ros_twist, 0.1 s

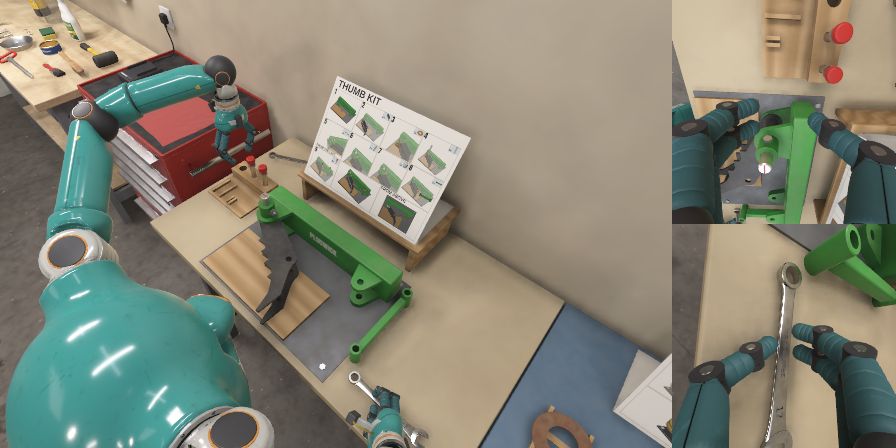R 301 -307 23, 48 48 -73, 79 11 60, 13, tips 0 -15 144, 12 16 147, -12 16 147. L 497 367 233, 0 0 -100, 100 -1 0, 45, tips 0 32 145, 12 -31 147, -12 -31 147. Base. Camera 60 -404 900, 48 44 -75, 68 -73 0

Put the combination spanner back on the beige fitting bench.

right_twist: {linear: {x: 0.000, y: 0.000, z: 0.000}, angular: {x: 0.00, y: 0.00, z: 0.00}}
right_gripper: {position: 0.022}
right_thumb: {thumb_x: 0.000, thumb_y: 0.000, thumb_z: 0.000}
right_index: {index_x: 0.000, index_y: 0.000, index_z: 0.000}
right_middle: {middle_x: 0.000, middle_y: 0.000, middle_z: 0.000}
left_twist: {linear: {x: 0.000, y: 0.000, z: 0.000}, angular: {x: 0.00, y: 0.00, z: 0.00}}
left_gripper: {position: 0.046}
left_thumb: {thumb_x: 0.000, thumb_y: 0.000, thumb_z: 0.000}
left_index: {index_x: 0.000, index_y: 0.000, index_z: 0.000}
left_middle: {middle_x: 0.000, middle_y: 0.000, middle_z: 0.000}
cmd_vel: {linear: {x: 0.000, y: 0.000}, angular: {z: 0.00}}
